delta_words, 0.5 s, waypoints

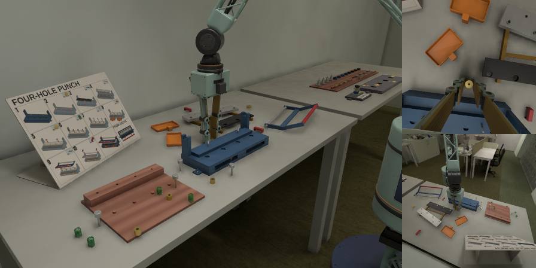R 32 460 1084, 1 100 0, 70 0 71, 29. Base. Camera 486, 0 39 92, 100 0 0

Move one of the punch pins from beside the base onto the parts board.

R up 11 away 1 open 5 B500500500
